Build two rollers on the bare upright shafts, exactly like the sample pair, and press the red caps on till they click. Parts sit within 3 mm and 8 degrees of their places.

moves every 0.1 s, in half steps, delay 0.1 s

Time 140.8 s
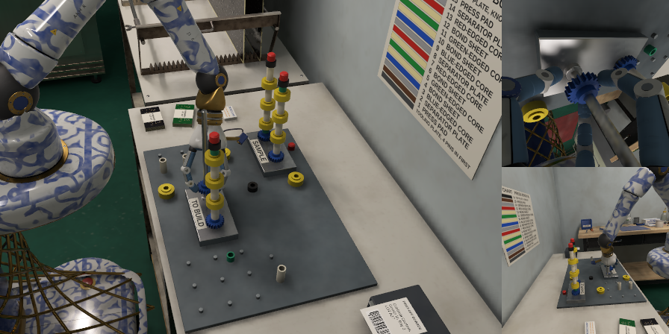C542 R483711468496585448494448415042t500462646i522512646m478512646e441590502

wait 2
Rt500501501i494498498m506498498
R500502504t500501500i498499499m502499499
Rt500499500i501500500m499500500
Rt500498500i501500500m499500500
R500496504t500497500i501501500m499501500
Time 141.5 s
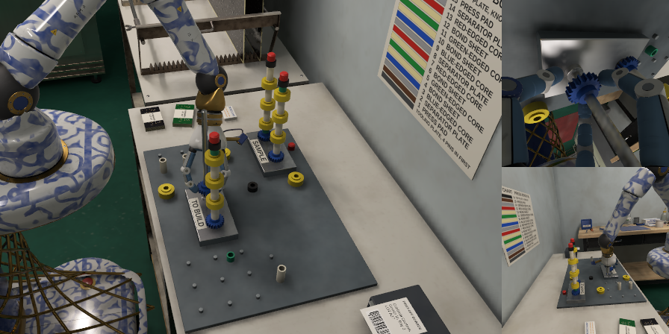C542 R483712468496585448494448415045t500462646i524513646m476513646e442590502

R501490506t500497500i502501500m498501500
R502478514502500499500t500496500i503502500m497502500
R502464521504500498500t500498500i504502500m496502500
R505442533510500498500i508505500m492505500
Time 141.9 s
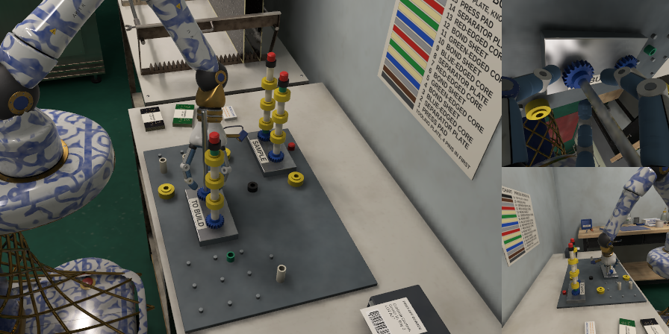C542 R484708470497586449494449414051t500459646i526514647m474514646e439587501

R509422542517500499500t500502500
R514412542524500501500t500503501
R523408538530498500500
R535410531532498499500
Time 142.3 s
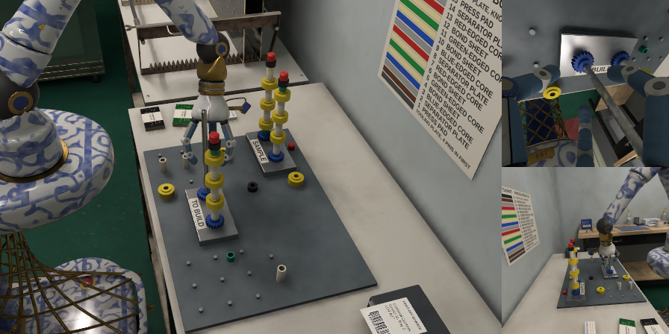C542 R486691479498592462495462408061t500460646i533518647m467519646e431574489

R548416521532498499500i500501500
R560432503530496500500
R568450482528496499500
R575472457525496498500
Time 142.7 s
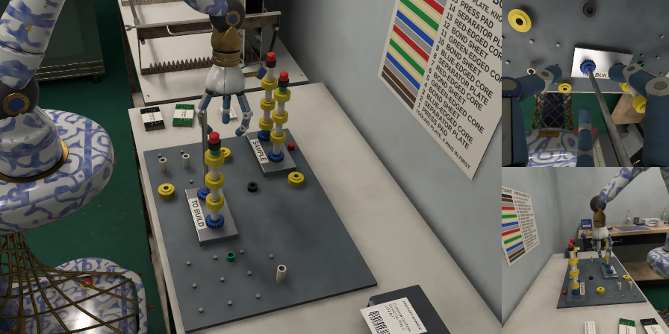C542 R497675483499599484497484401061t500461647i533519647m467519646e431570478

R574494440523496499500
R568514425517496499500
R554528416509496501500
R537540413504496498500
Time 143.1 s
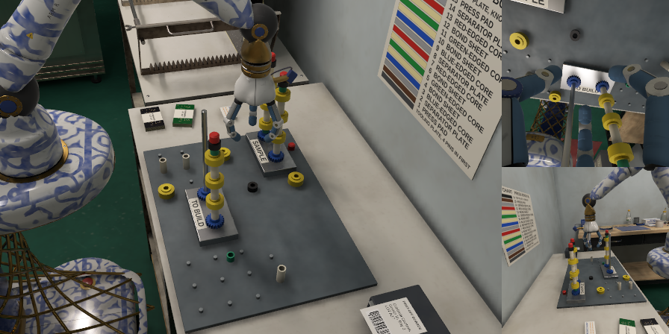C542 R513675470499600499500499400061t500461647i533519647m467519646e443575469

R523546410501496497500
R505550409499496498500
R493554412499496498500
R477554416500496500500
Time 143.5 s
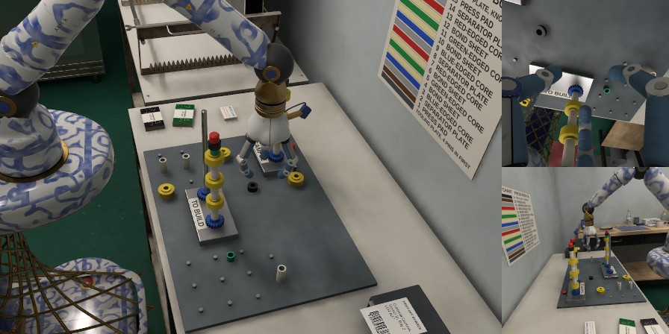C542 R516685450500600500503500400061t500461647i533519647m467519646e449580460

R463552418498496501500
R451554425497496499500
R445558432499496498500
R448564444500496500500
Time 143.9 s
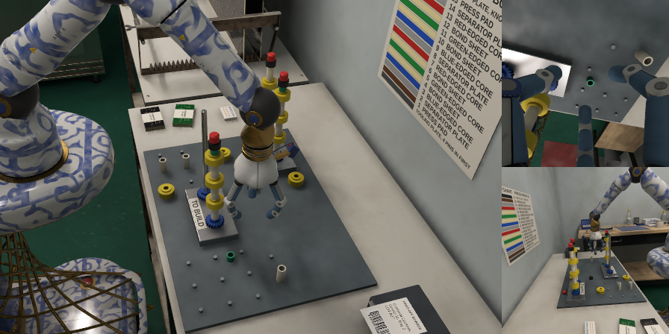C542 R508697433500600500506500400061t500461647i533519647m467519646e450581452

R454568459
R471562478
R487550490500498500500
R497528497
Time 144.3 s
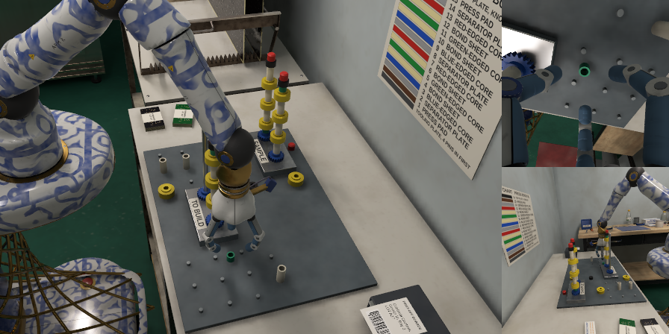C542 R500711426500600500508500400061t500461647i533519647m467519646e454586446

hold
hold
hold
R501506502t500503500i498499500m502499500
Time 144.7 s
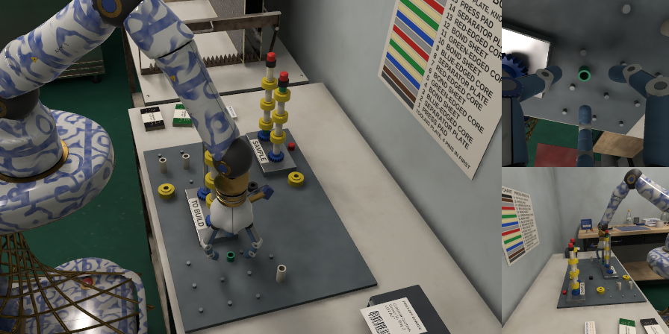C542 R500713425500600500508500400061t500461647i533519647m467519646e455586446

R500512504t500505500i496498500m504498500
R500518504t500506500
R501522502t500506500i496497500m504498500
R500524500t500506500i496497500m504498500
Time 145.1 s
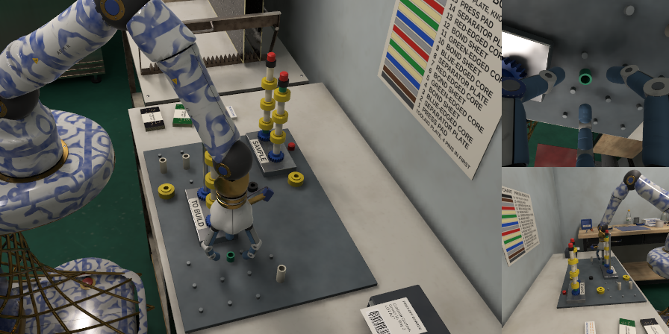C542 R500716426500600500508500400052t500467647i530517647m470517646e456589446

R500524500t500506500i496498500m504498500
R500518500t500506500i496498500m504498500
R500510500t500506500i496498500m504498500
R500504500t500505500i496498500m504498500
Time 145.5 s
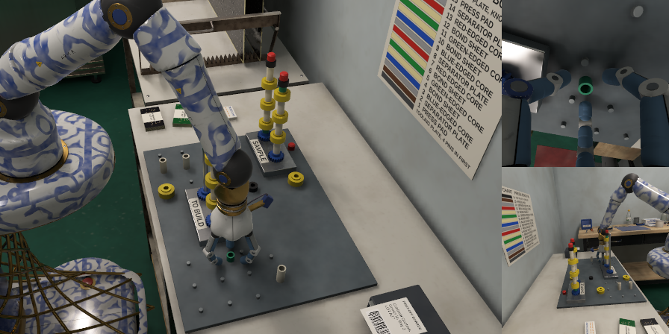C542 R500721426500600500508500400040t500475647i525515647m474515646e458591445

R500502500t500505500i496498500m504498500
Rt500505500i496498500m504498500
Rt500505500i496498500m504498500
Rt500505500i496497500m504498500
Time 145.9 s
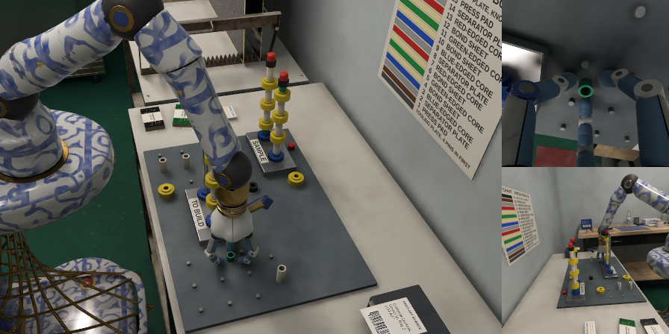C542 R500721426500600500508500400029t500481647i521512647m479512646e458592445

Rt500505500i496497500m504498500
Rt500505500i496497500m504498500
Rt500505500i496498500m504497500
Rt500506500i495498500m504497500
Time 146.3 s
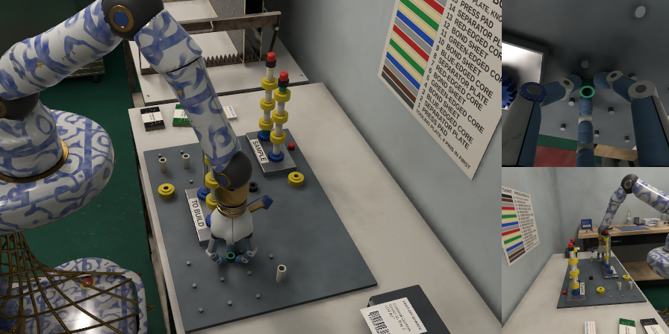C542 R500721426500600500508500400017t500487647i516509647m484510646e458592445

Rt500506500i495498500m504497500
Rt500502499i497498499m503498499
Rt500506496i492495495m508495495
Rt500510494i487492492m513492492
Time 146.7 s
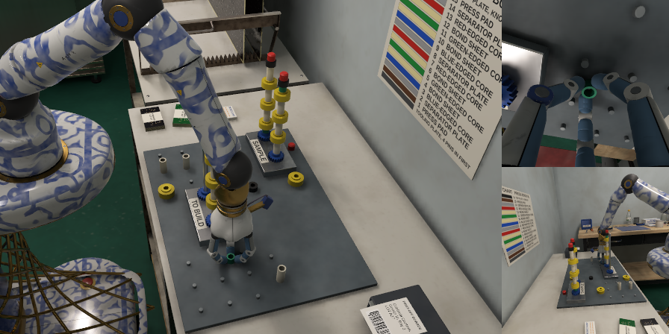C542 R500721426500600500508500400013t500490648i514508647m485509647e458592445

Rt500511494i486492492m514492492
hold
Ri487494493
R500494500
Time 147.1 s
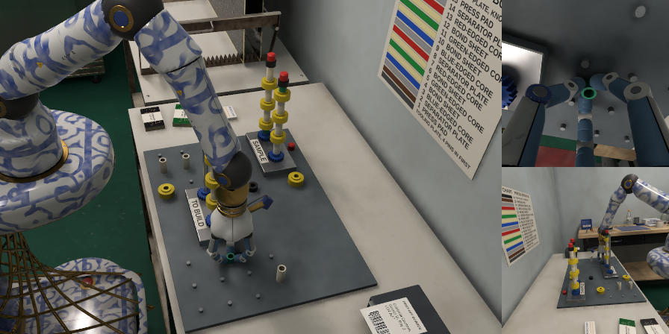C542 R500721426500600500508500400011t500491646i513507646m485508646e458592445

R500472500
R504444500
R513418505
R520404511500502500500
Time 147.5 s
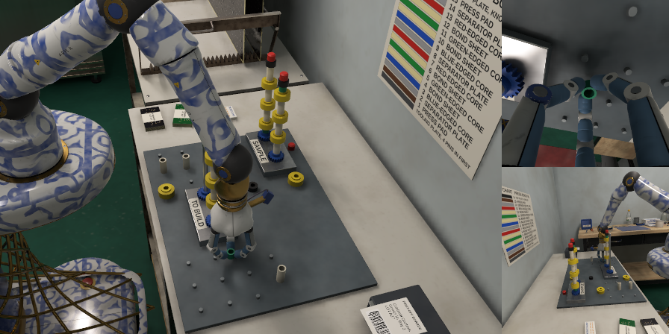C542 R500713426500600500508500400011t500491646i513507646m485508646e454585448

R522398517
R522398521499504503500
R519398524e460464517
R513400529500504500500e458464514
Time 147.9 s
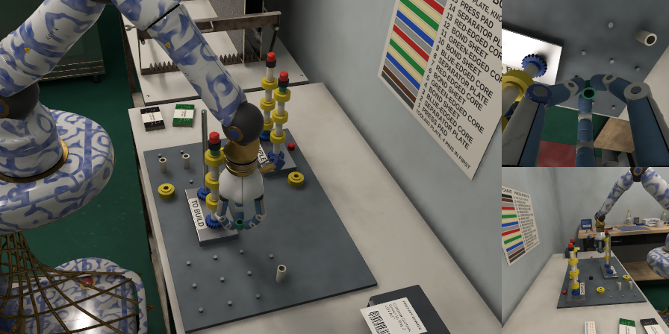C542 R505691430500600500506500400011t500491646i513507646m485508646e445576453

R508400534500506500500
R504402540501506502500
R498404542501506502500
R493404544500506500500
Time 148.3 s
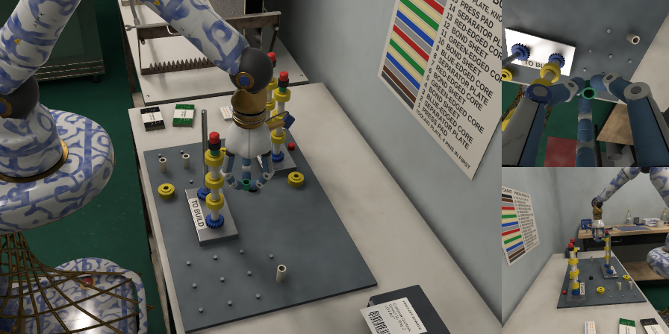C542 R506669438500600500502500400011t500491646i513507646m485508646e435569457

R486408549500506500500t500509495m515493492
R480414554501506502500
R469424561501506502500
R457436568
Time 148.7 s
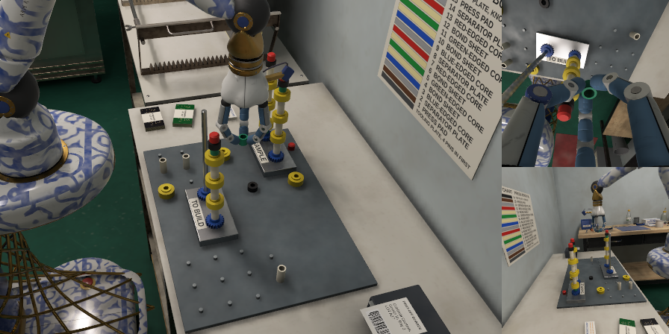C542 R503649449500600499498499400011t500491646i513507646m486509646e424563460

R443460570501504502500
R434484569503506501500
R437510562
R447530549501502502500
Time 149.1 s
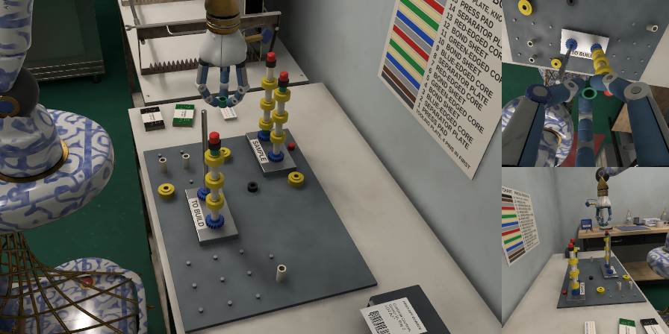C542 R490642464501600500494500400011t500491646i513507646m486509646e410559461

R469536529
R487534510
R496520502
hold
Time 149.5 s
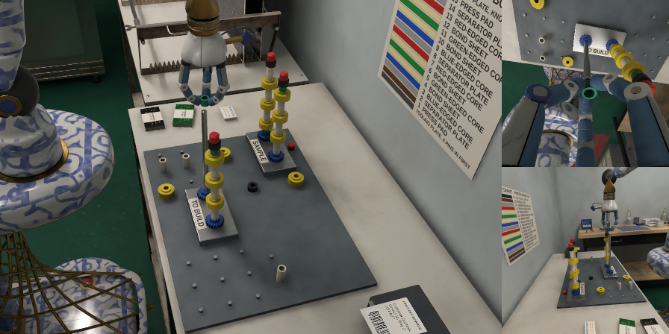C542 R484650469500600500494500400011t500491646i513507646m486509646e409558461

hold
R500500500
hold
R500504500i486495492m514493492
R500508500
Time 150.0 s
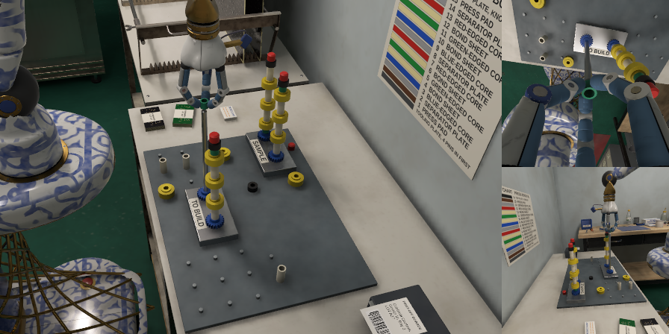C542 R484650469500600500494500400011t500491646i513508646m486509646e409558461

R500510500
R500510500
R499512498
R499512498
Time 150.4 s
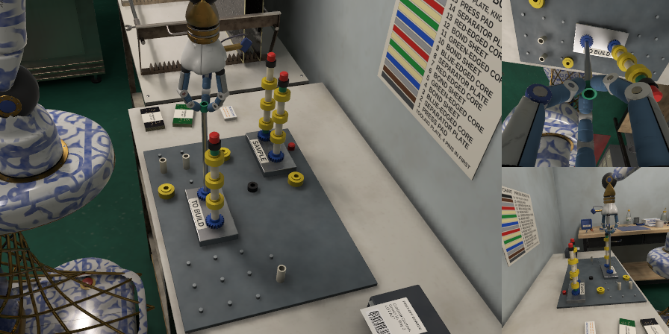C542 R484653469500600500494500400011t500492646i513508646m485509646e410559462

R500510500
R500510500
R500510500
R500510500
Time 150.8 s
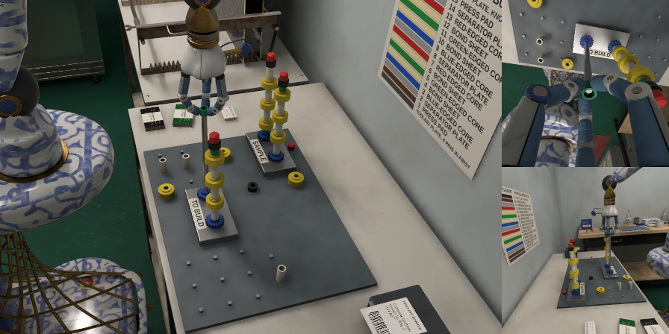C542 R484655469500600500494500400011t500492646i513508646m485509646e411559462

hold
hold
hold
Rt500496499i492496496m509496495
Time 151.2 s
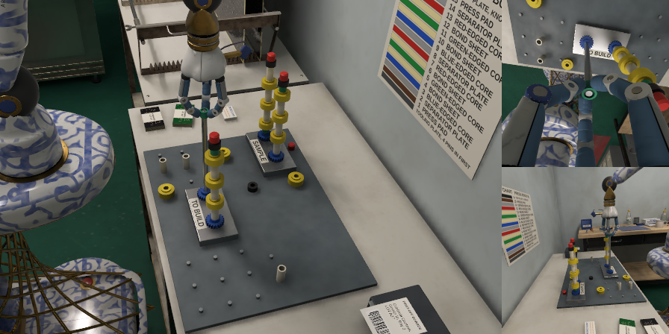C542 R484656469500600500494500400011t500492646i513508646m485509646e411559462

hold
Rt500496499i492497496m509496496
Rt500496499m509497496
Rt500496499
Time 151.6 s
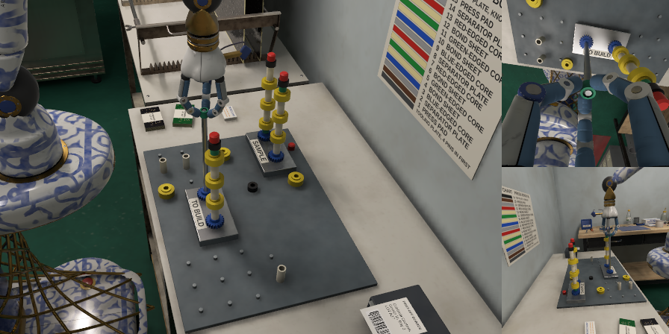C542 R484656469500600500494500400014t500486645i513507646m485508646e411559462

Rt500494501
hold
hold
hold
R500512504485500500500
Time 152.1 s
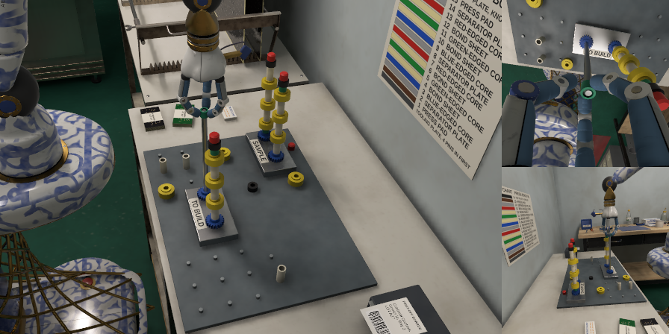C542 R484656469500600500494500400018t500481646i513507646m485508646e411559462

R501528506468500501500
R501544508460500502500
R501556508460500502500
R501562508460500502500
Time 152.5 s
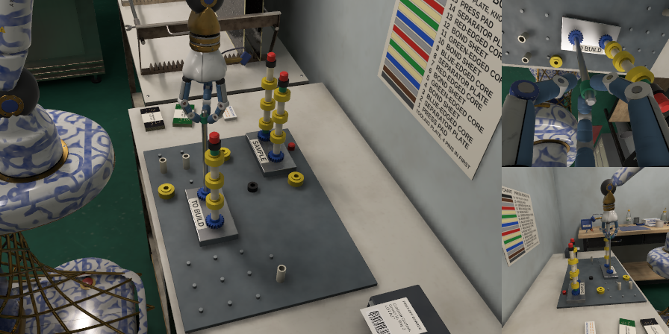C542 R484663469498597477494477403018t500480646i513507646m485508645e418562469

R501564508461500501500
R501564508466500501500
R501562506472500501500
R500564504485498500500
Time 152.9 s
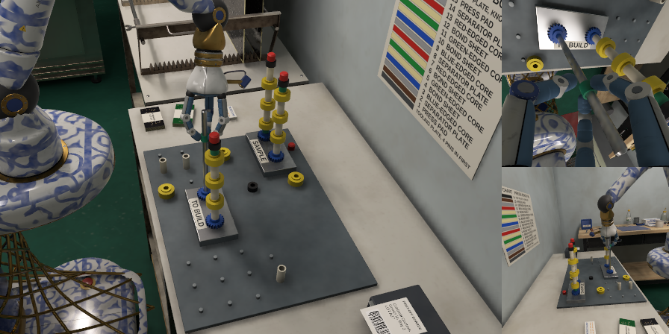C542 R484676469496588452494452412018t500480646i513508646m485508646e429569481

R501566502
R501572502
R501578502500500500500
R501578502
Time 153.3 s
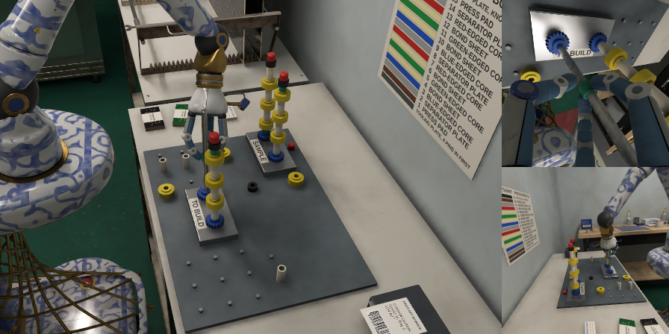C542 R484691469496586449494448414018t500480646i514508646m485508646e437577488

R501572502e537540521
R501560502e530534515
R501546502e521528515
R501528502e513518510
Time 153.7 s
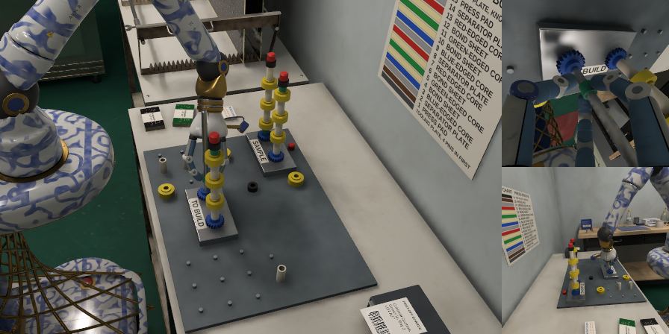C542 R484706469496586448494448415018t500480646i513508646m485508646e444585492

R501516502e507510506
Re503504501
hold
hold
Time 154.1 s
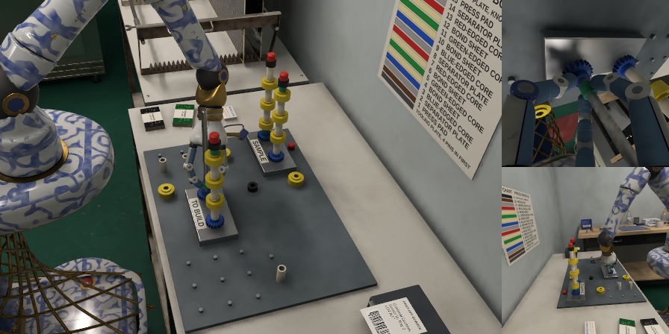C542 R484709469496586449494448414018t500480646i513508646m485508646e445586493

R501500502t500499500i496498498m505499498
Rt500499500i499500500m501500500
R501500502i501500500m499500500
Rt500498500i501501500m499501500
R500496504t500498500i502501499m499501499
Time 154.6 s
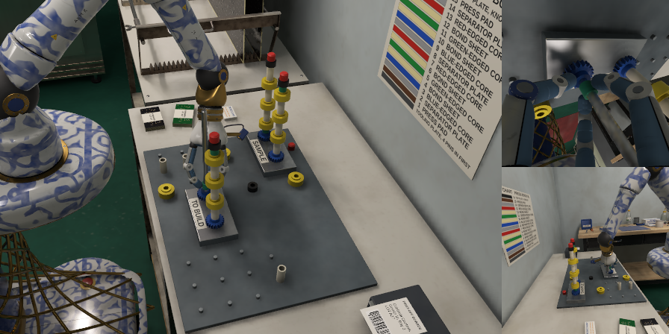C542 R484709470496586449494449414022t500479646i515509646m483509646e445586493

R501488506t500497500i502501500m498501500
R501478513t500491500i509505500m491505500
R501468523504504498500t500486501i514508501m487508501
R501458543511510500500t500484501i516509501m485509501
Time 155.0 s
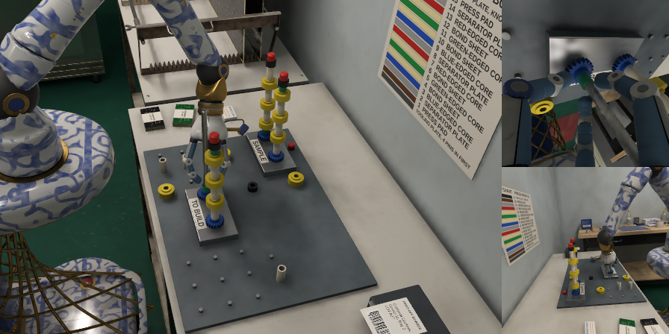C542 R484705473496586450493450414040t500470646i523513646m476513646e442584492

R502452560519514498500t500491500
R506458569524520496500t500496500i507504500
R507470573526522495500
R512482573528524495500
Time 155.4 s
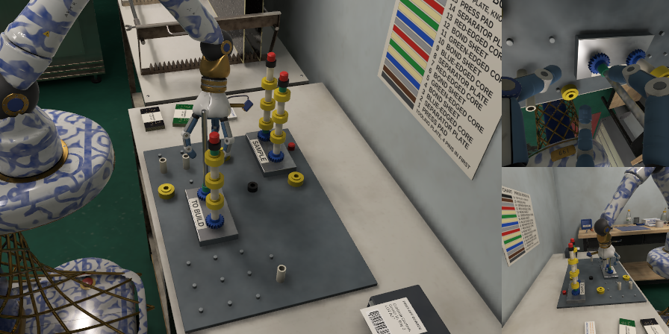C542 R485696488493594465480465409062t500460647i534520647m466519647e439578488

R513492573530524494500
R517508571529524492500
R520526568527522491500
R521548559526522489500
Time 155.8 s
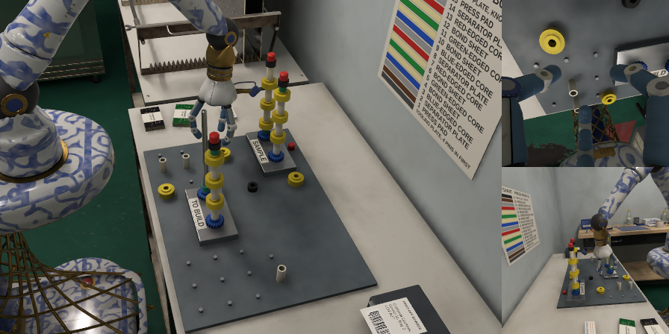C542 R488698504494599486463485408063t500460647i535520647m466519647e440579487

R519566544523520488500
R513566525518514490500e534530499
R506556508511508495500
R502532499506504498500
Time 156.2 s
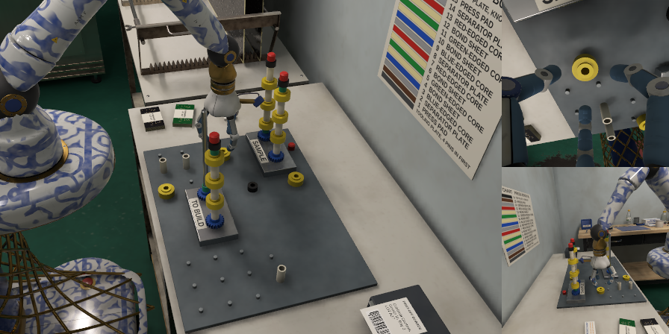C542 R492711511499600499452499412063t500460647i535520647m466519647e447585488

hold
hold
hold
R501510497t500503500i497499500m503499500
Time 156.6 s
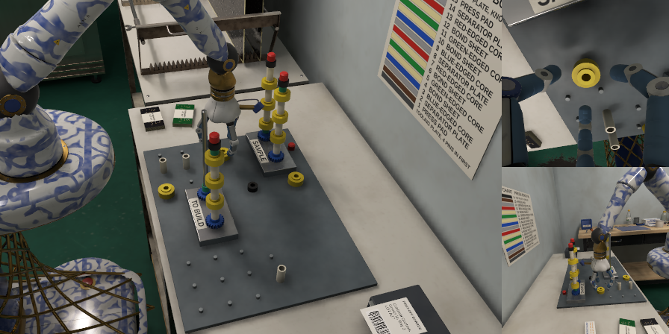C542 R492712511500600500451500413063t500460647i535520647m466519647e447586487

R501522497t500505500i496497500m505497500
R502530499t500505500i496497500
R502532499t500505500i496497500m505497500
R500526500t500505500i495498500m505497500
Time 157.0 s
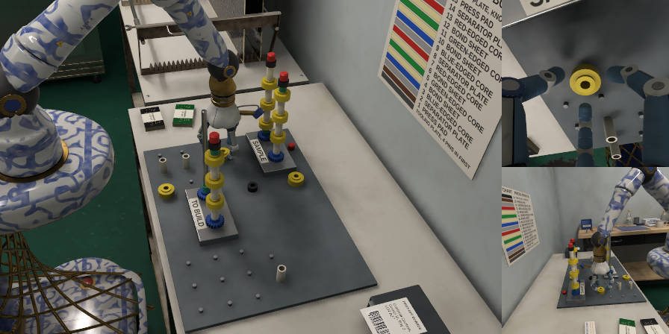C542 R492718511500600500451500413052t500466647i531517647m471517647e450590489

R499518498t500505500i495498500m505497500
Rt500505500i495498500m505497500
Rt500505500i496497500m505497500
R500500500t500505500i496497500m505497500
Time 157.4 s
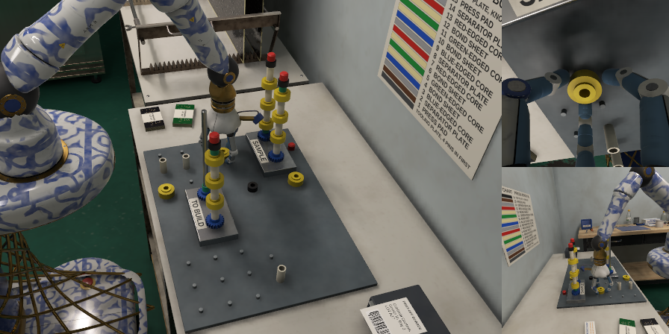C542 R492721510500600500451500413039t500473647i525515647m477513647e451591489

Rt500505500i496497500m505497500
Rt500499500i495497500m501500499
Rt500502499i497498499m504497498
Rt500507497i492496496m509494495
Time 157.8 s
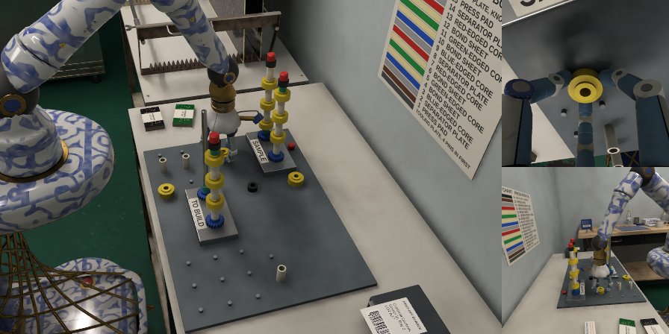C542 R492721510500600500451500413035t500473647i522513647m478512647e451591489

Rt500510496i491495495m512493495
Rt500509497m511494496
Ri492495497
R500494500
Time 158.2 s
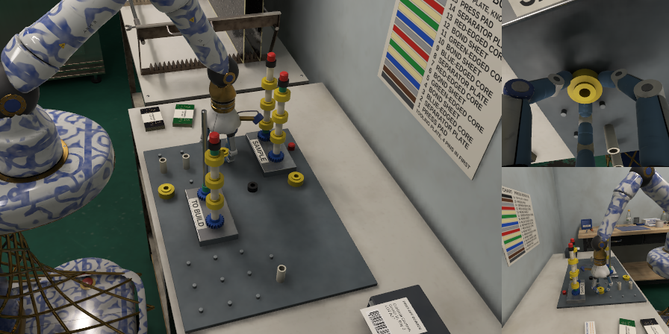C542 R492721510500600500451500413033t500475646i521512646m480512647e451591489

R499472498m510493496
R497446497500498500500
R490420491500494500500
R486402482500490500500
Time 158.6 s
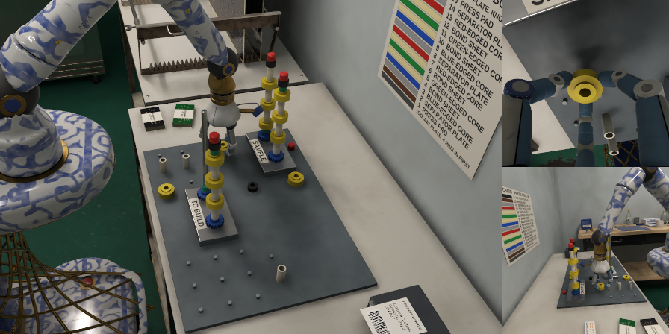C542 R491710510500600500453500412033t500475646i522512646m480512647e446584486

R485396474500486500500t500510497i490494496m511492495
R485398469499486503500t500511496i489493495m512491494
R487398464499484503500t500512495i487492494m513490493e448448448
R489400459501484502500
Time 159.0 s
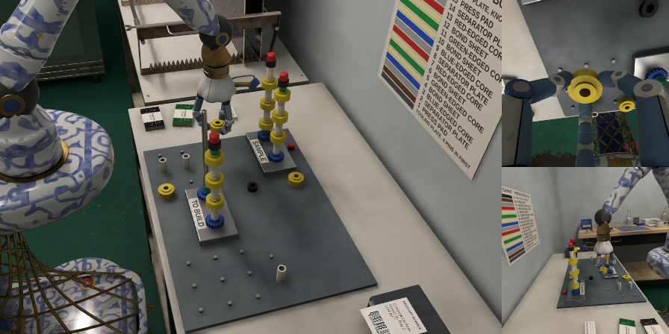C542 R488688503500600500463500407032t500475646i521512646m480512647e433570477

R491400454500482500500
R493402453498482501500t500511496
R493404449499482503500
R495406443499482503500
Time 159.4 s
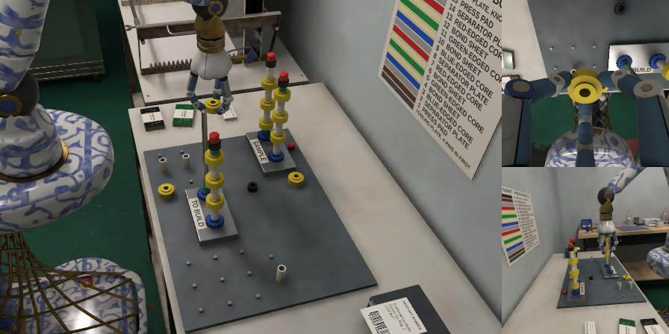C542 R486666493501600501476501403032t500475646i521512646m480512646e420562467

R496408441498482501500
R495414437498484501500
R494426431499486503500
R493442427499488503500
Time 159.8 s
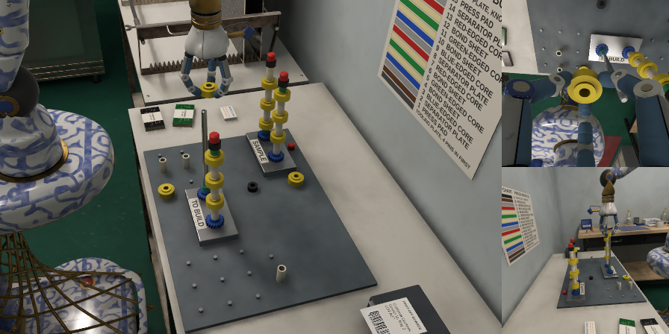C542 R484648479500600500488500401032t500475647i521512646m480512646e410558461

R494474435500492500500
R494502446500494500500
R497522467t500510496i491493496m511491495
R498528486498498501500t500508497i493494497m509492496
